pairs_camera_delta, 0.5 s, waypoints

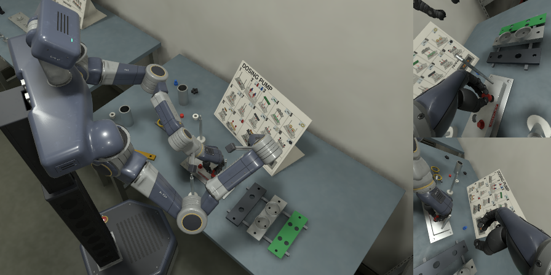R 162 68 1218, 0 61 80, 5 -79 61, 28, tips 15 25 124, 24 69 125, 6 68 125, -10 41 66, -22 40 59. L 26 132 1382, 1 61 79, -99 12 -8, 3, tips 15 -38 124, 24 -55 125, 6 -56 126, -10 -42 56, -22 -42 51. Base. Camera 2123, 0 -61 -79

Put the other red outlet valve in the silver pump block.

R: position x=+0 y=+0 z=+0 rotation rx=-0.1 ry=+0.0 rz=+0.0 grip=+1 thumb thumb_x=+0 thumb_y=+0 thumb_z=+0 index index_x=+0 index_y=+0 index_z=+0 middle middle_x=+0 middle_y=+0 middle_z=+0 ring ring_x=+0 ring_y=+0 ring_z=+0 little little_x=+0 little_y=+0 little_z=+0 | L: position x=+0 y=+15 z=+21 grip=-3 thumb thumb_x=+1 thumb_y=-9 thumb_z=-3 index index_x=-1 index_y=+5 index_z=-2 middle middle_x=+0 middle_y=+5 middle_z=-2 ring ring_x=+0 ring_y=+0 ring_z=+0 little little_x=+1 little_y=+1 little_z=+1 | base forward=+0 left=+0 turn_left=+0.0
